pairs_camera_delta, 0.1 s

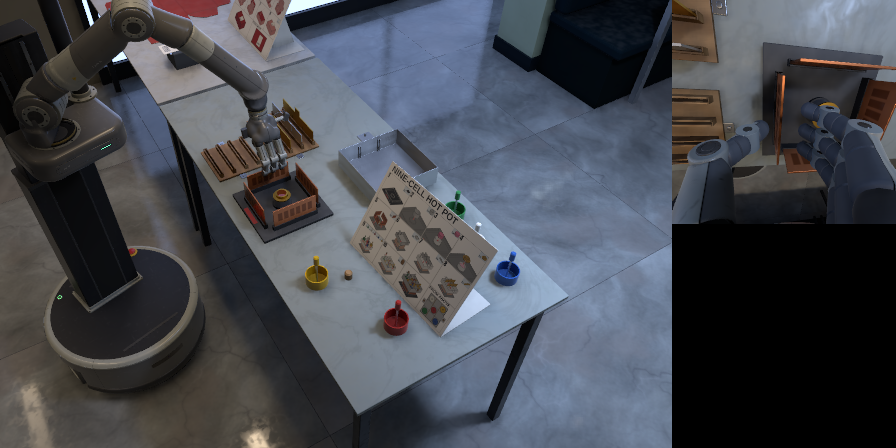R -222 -201 1957, 9 76 65, 52 52 -68, 40, tips 0 -33 176, 30 30 178, 0 30 178, -30 31 178. Base. Camera 2199, 0 -69 -73

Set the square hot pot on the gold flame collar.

position x=+23 y=-16 z=-15 rotation rx=-2.5 ry=-2.6 rz=-9.3 grip=+1 thumb thumb_x=+0 thumb_y=+0 thumb_z=+0 index index_x=+0 index_y=+0 index_z=+0 middle middle_x=+0 middle_y=+0 middle_z=+0 ring ring_x=+0 ring_y=+0 ring_z=+0 | base forward=+0 left=+0 turn_left=+0.0
